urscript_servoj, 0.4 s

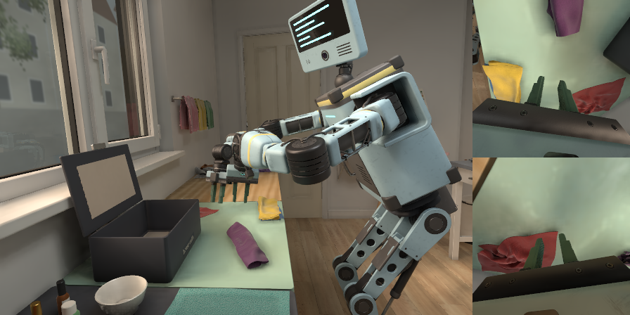R joints 106 8 -97 56 90 -61 -14, 636 -8 47, 14 25 -96, -89 46 -1, 31. L joints 92 42 -72 107 71 -81 -23, 515 158 101, 16 -20 -97, 98 12 14, 28. Torso joints 409. Base. Camera 396 1146 389, 12 -98 -14, -99 -12 -5
servoj([1.8487, 0.1358, -1.6952, 0.9816, 1.5653, -1.0673, -0.2518]) # right
rq_move(183) # right
servoj([1.6060, 0.7342, -1.2625, 1.8656, 1.2310, -1.4211, -0.4007]) # left
rq_move(190) # left
set_torso([0.409])
set_base([0.000, 0.000, 0.0000])

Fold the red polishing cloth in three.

servoj([1.8188, 0.0689, -1.6751, 0.8493, 1.5785, -1.0541, -0.2984]) # right
servoj([1.6058, 0.7344, -1.2612, 1.8646, 1.2359, -1.4253, -0.3922]) # left
